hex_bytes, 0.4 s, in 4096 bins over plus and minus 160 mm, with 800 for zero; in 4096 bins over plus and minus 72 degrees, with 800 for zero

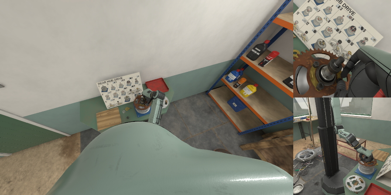R -5 847 516, -5 100 7, -58 -8 81, 3, tips 23 41 129, 24 71 132, 8 54 76, -13 52 68. Base. Head -14 58. Camera 993, 0 84 53, 100 0 0

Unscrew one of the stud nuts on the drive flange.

8007FF83B7FF7FF80EF3B7F27FF7FF80080D7F38007F987C8017DD878800800800800800
